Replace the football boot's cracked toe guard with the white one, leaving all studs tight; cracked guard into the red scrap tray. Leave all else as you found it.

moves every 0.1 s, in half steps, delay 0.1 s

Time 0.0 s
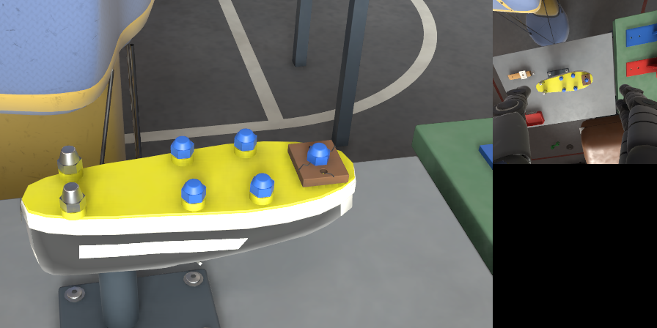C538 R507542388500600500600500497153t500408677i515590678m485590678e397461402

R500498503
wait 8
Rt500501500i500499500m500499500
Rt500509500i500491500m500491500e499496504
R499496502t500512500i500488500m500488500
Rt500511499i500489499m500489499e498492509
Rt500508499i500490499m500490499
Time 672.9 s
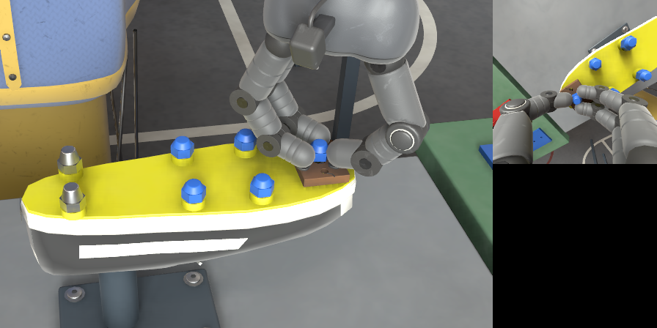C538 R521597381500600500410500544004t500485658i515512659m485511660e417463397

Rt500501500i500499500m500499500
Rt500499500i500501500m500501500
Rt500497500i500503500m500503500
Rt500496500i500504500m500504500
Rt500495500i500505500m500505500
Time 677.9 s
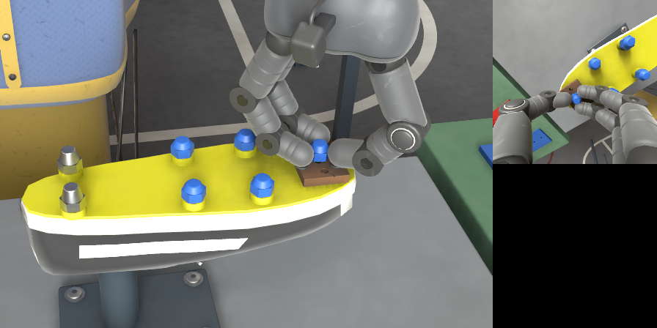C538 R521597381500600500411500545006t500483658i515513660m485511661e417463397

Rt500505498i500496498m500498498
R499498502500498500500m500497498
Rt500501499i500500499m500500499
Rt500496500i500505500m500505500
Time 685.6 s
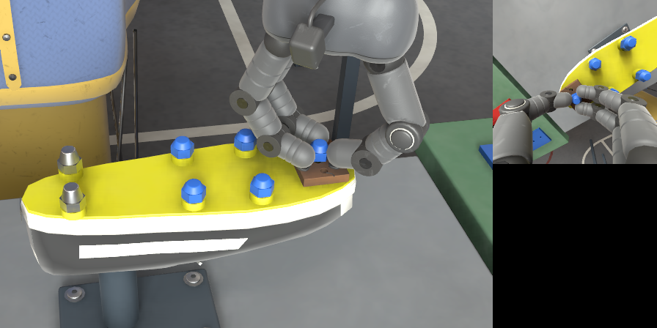C538 R521597381500600500410500544007t500483658i515512660m485512660e417463397

Rt500495500i500505500m500505500
Rt500496500i500509500m500508500
Ri500506500m500506500
hold
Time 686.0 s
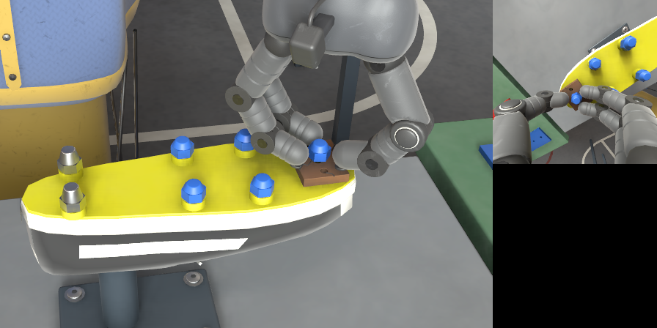C538 R521597381500600500410500544019t500478658i515520660m485519660e417463397

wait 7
R500498500
R500496500500502500500t500505500i500496500m500495500
Rt500506500i500495500
Ri500495500m500495500
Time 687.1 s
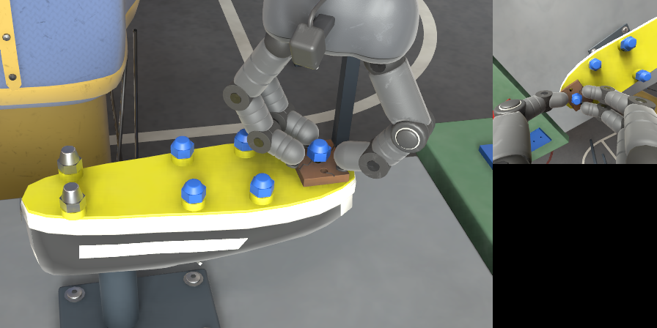C538 R521597381500600500410500544016t500480658i515519660m485519660e416463396

Rt500504500i500495500m500494500
Ri500495500m500495500
Rt500499500i500495500m500494500
Rt500498500i500495500m500494499
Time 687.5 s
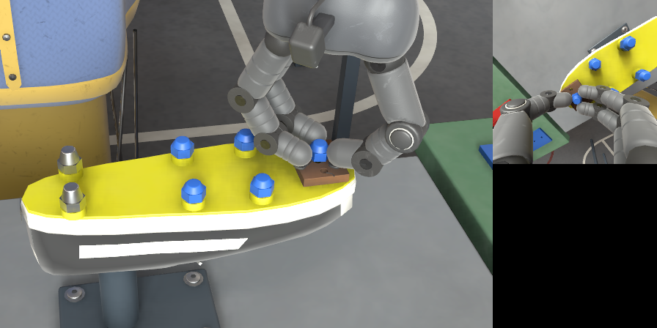C538 R521597381500600500410500545006t500485659i515513660m485513661e416463396

Rt500499500i500499500m500499499
Rt500503499i500499499m500499498
Rt500505498i500498498m500497498
R502500501500498500500i500497497m500495497
Ri500498498m500497498
Rt500500499i500499500m500499500
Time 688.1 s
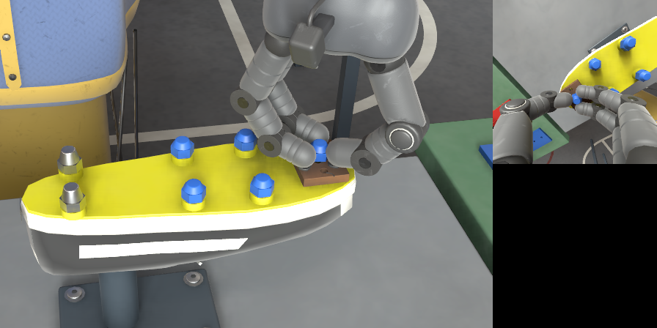C538 R521597381500600500410500544004t500485658i515511660m485512660e417463396

Rt500498500i500501501m500501500
Rt500497501i500503501m500503501
Rt500496500i500504500m500504500
R499498502t500495500i500505500m500505500
Rt500496500i500509500m500508499
Ri500506500
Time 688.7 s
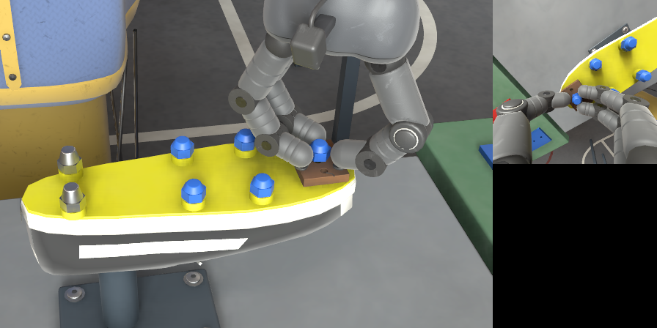C538 R521597380500600500410500544012t500481658i515515660m485515661e417463396

Rm500503500
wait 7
R500498503
R500498503499502502500t500505500i500496500m500496500
Rt500506500i500495500m500495500
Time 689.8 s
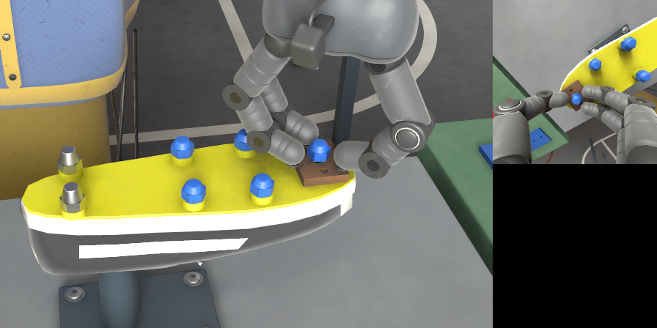C538 R521597381500600500410500544020t500478658i515521660m485521660e417463396

R500498503500502500500i500495500m500495500
Rt500503500i500495500m500495500
Rt500503500i500495500m500495500
Ri500495500m500495500
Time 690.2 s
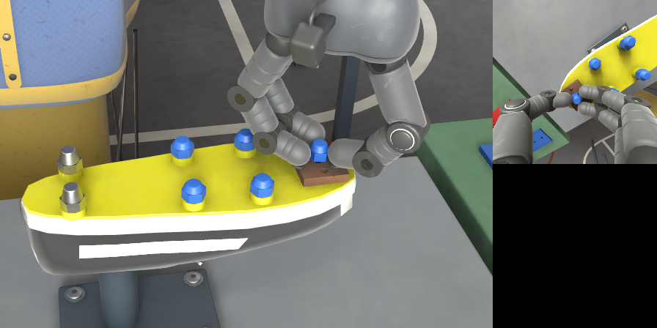C538 R521597381500600500411500545009t500484658i515515660m485515660e417463397

Rt500498500i500495500m500494500
Rt500497500i500500499m500494500
Rt500501499i500499499m500499499
R502498501500498500500t500504499i500498499m500498498
Rt500506498i500496498m500497497
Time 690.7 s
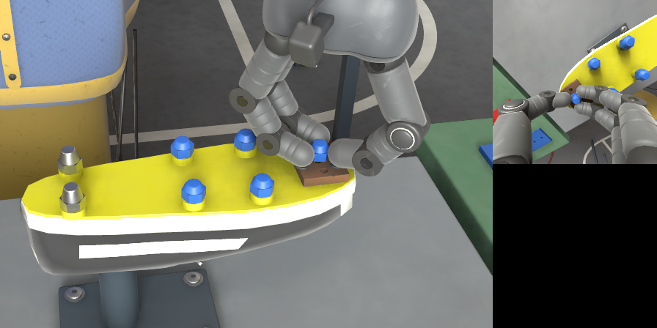C538 R520597381500600500411500545006t500483658i515512660m485510661e417463397

R500498503500498500500t500503499i500497499m500498498
R499498502t500499500i500499500m500499500
Rt500497500i500501500m500501501
Rt500496500i500503500m500502501
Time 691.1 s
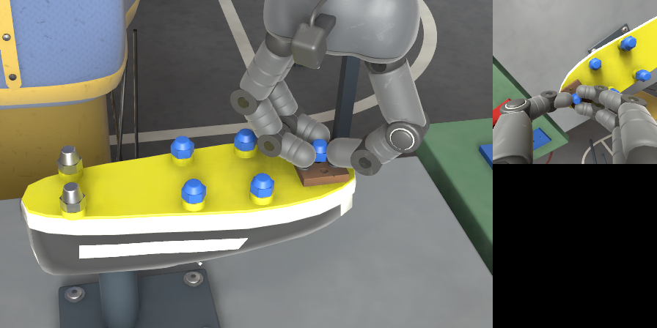C538 R521597381500600500410500544006t500484658i515512660m485511661e417463397

Rt500496500i500504500m500504500
Rt500495500i500505500m500505500
Ri500507500m500510499
Rm500508499
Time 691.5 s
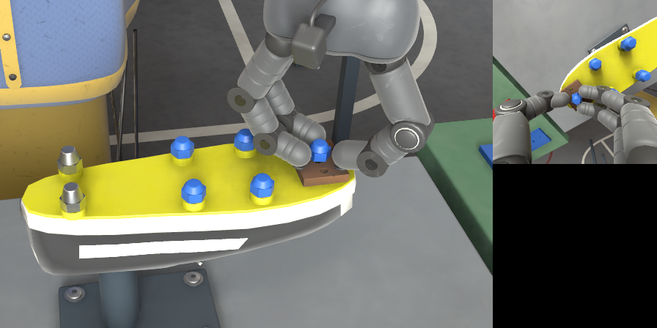C538 R521597381500600500410500544016t500478658i515517660m485517661e417463397

Rm500504499
R500498503
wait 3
Rt500505500i500495500m500496500
R500498503498502499500t500506500m500495500
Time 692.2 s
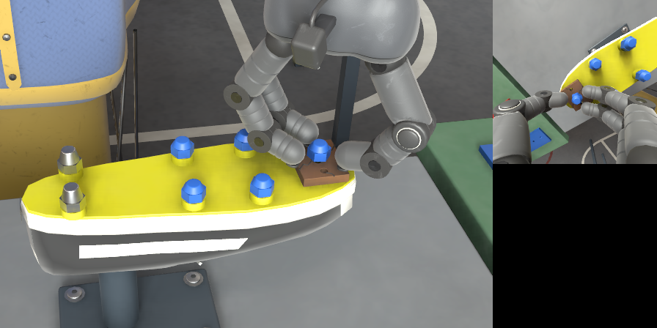C538 R521597381500600500410500544021t500478658i515521660m485521660e417463397

Ri500495500m500495500
Rt500504500i500495500m500495500
R499498502i500495500m500495500
Rt500503500i500495500m500495500
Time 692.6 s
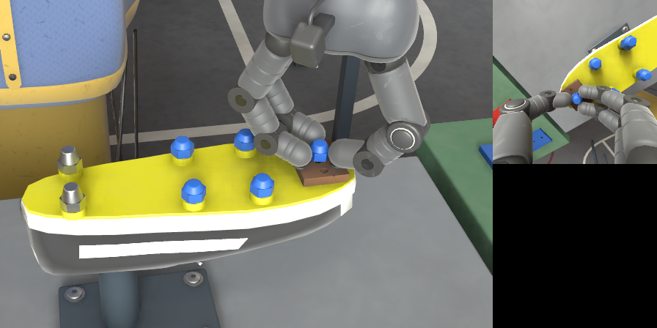C538 R521597381500600500410500545008t500484658i515514660m485515660e417463397

Rt500498500i500499499m500495500
Rm500495500
Rm500494500
R500498503500498500500t500502499i500498499m500499499
Rt500505498i500496499m500498498
Rt500505498m500498497
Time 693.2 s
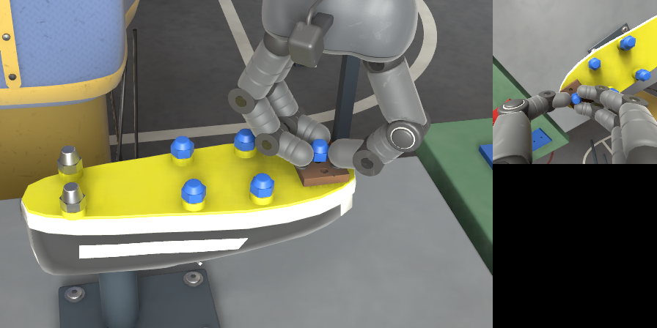C538 R521597381500600500410500544006t500483658i515513660m485510661e416463397

Rt500502499i500499499m500501498
Rt500497500i500505500m500506500
Rt500494500i500509500m500509500
Rt500493501i500509501m500509501
Rt500496501
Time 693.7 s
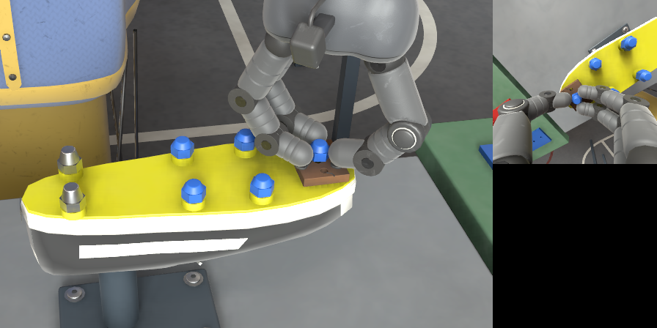C538 R521597381500600500410500544011t500482658i515515660m485515660e417463397

Ri500502500m500502500
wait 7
R499498502
R499498502500502500500t500505500i500496500m500496500
R499498502500504500500t500506500i500495500m500495500
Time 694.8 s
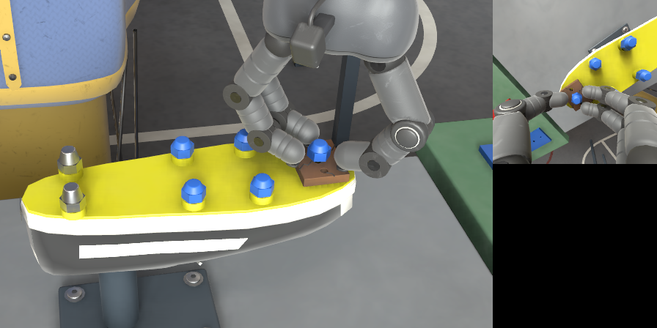C538 R521597381500600500410500544020t500478659i515521660m485520660e416463396

Ri500495500m500495500
Rt500504500i500495500m500495500
Rt500503500i500495500m500495500
Rt500498499i500495500m500495500
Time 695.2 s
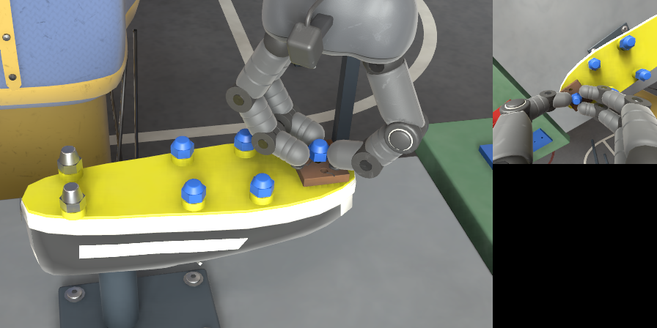C538 R521597381500600500411500545008t500484659i515515660m485514660e416463396

R499498502t500497499i500495500m500495500
Ri500500499m500495500
Rt500502499i500500499m500499499
Rt500504499i500499499m500499498
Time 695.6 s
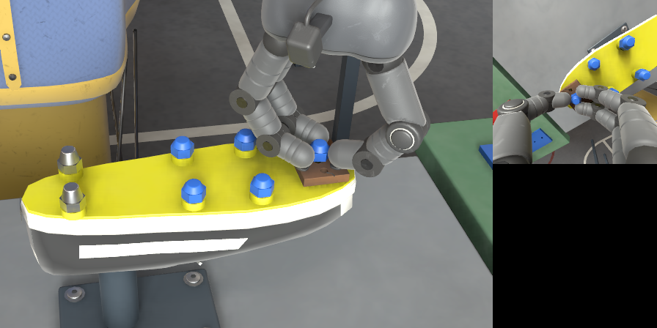C538 R520597381500600500411500545007t500482658i515511660m485511661e416463396

R502498501500498500500t500506498i500496499m500497498
Rt500504499i500497499m500497498
R499498502500498500500
R499498502500498500500t500501499i500499499m500498499
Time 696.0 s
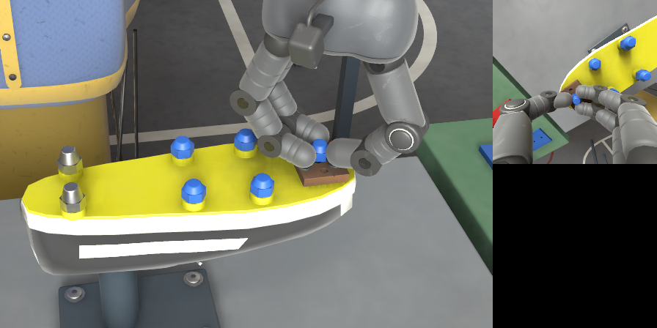C538 R521597381500600500410500544004t500485658i515511660m485511660e416463396

Rt500499500i500501500m500500501
Rt500498500i500502500m500502500
Rt500497500i500503500m500503500
Rt500496500i500504500m500504500
Rt500495500i500508500m500509500
Rt500497500m500509499
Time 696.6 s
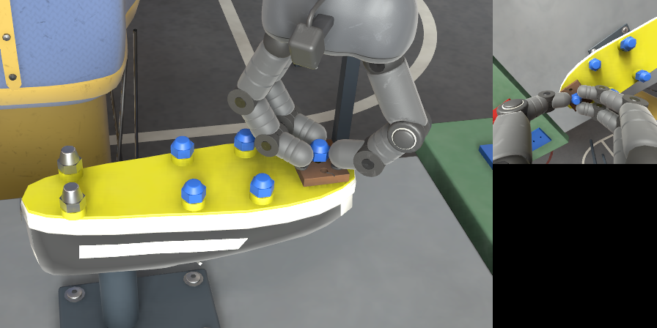C538 R520597381500600500410500544010t500481658i515513660m485514660e416463396

Rm500506499
Rm500501500
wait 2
R500498503
R500496503500502500500t500505500i500496500m500496500
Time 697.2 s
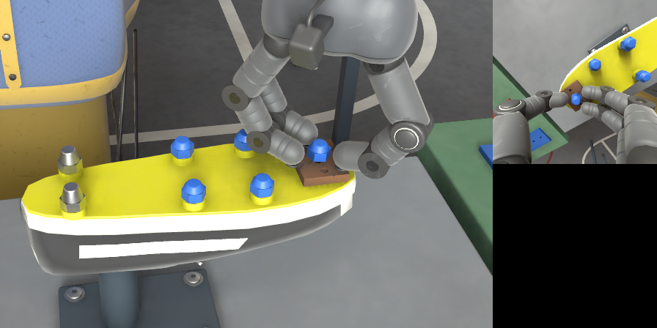C538 R520597381500600500410500544020t500478658i515520660m485521660e416463396

Rm500495500
R500498503500502500500t500505500i500496500m500495500
Rt500503500i500496500m500495500
Rt500503500i500496500m500495500
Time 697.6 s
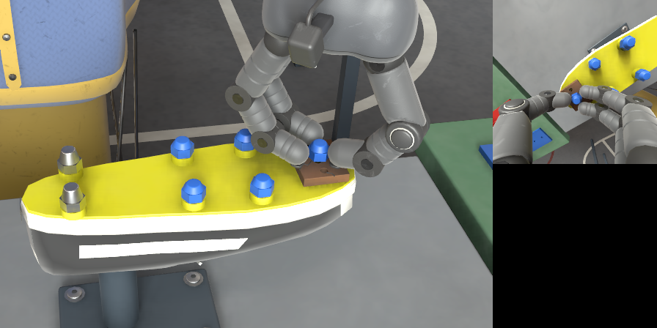C538 R521597381500600500411500545010t500483658i515516660m485516660e416463396

Rt500498500i500496500m500495500
Ri500496500m500495500
Ri500495500m500495500
Rt500501500i500501500m500499499
R502498501499498502500t500503499i500500499m500499498
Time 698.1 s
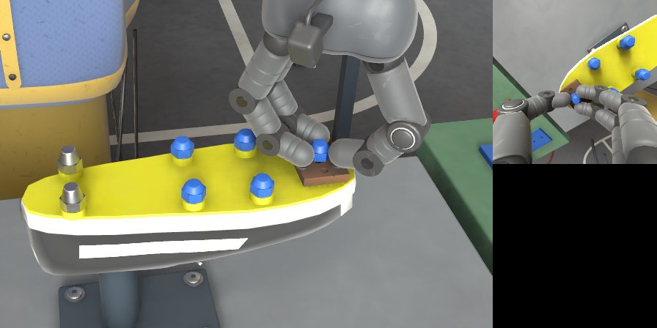C538 R520597381500600500411500545006t500482658i515511660m485510661e416464396

Rt500505498i500498498m500498497
R502498501500498500500m500497498
Rt500501499i500500499m500500499
Rt500496500i500505500m500506500
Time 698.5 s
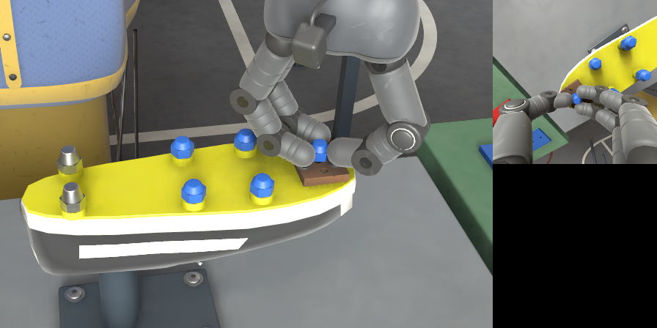C538 R521597381500600500410500544004t500485657i515512659m485511659e417463397

Rt500494501i500508501m500509501
Rt500494501i500508501m500509501
hold
Ri500502500
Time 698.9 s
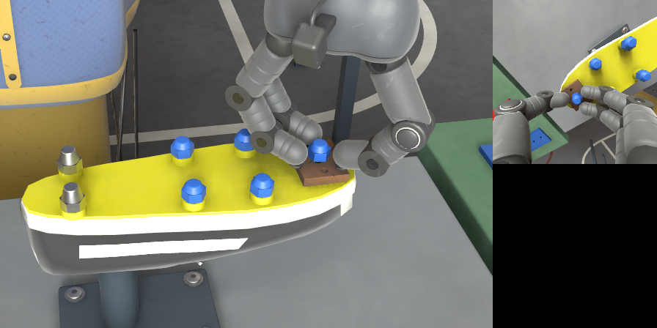C538 R521597381500600500410500544018t500479658i515520660m485519660e417463397

hold
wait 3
R499498502500502500500t500505500i500496500m500495500
R499498502500504500500t500506500i500495500
Ri500495500m500494500
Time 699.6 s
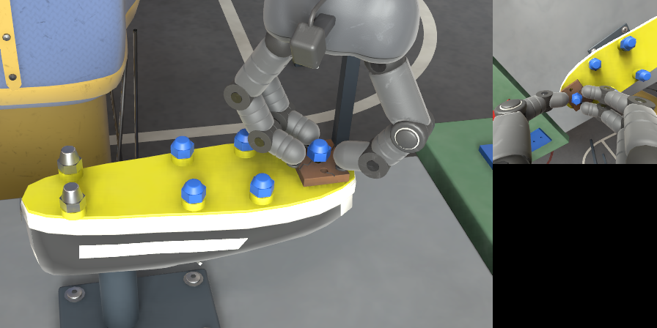C538 R521597381500600500411500545014t500481658i515518660m485518661e417464396

Rt500504500i500495500m500494500
Ri500495500m500494500
Rt500503500i500495500m500494500
Rt500498500i500495500m500494499
